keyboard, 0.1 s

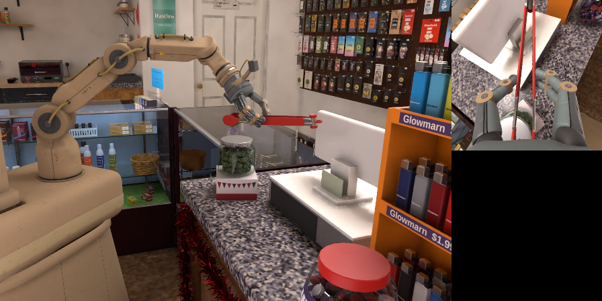R 92 186 918, 62 68 -39, -61 10 -78, 23, tips 0 -20 121, 10 18 122, -10 18 122. Camera 423, 0 28 96, 100 -1 0

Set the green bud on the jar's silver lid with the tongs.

> d2 f4 w11 k1 l1 x15
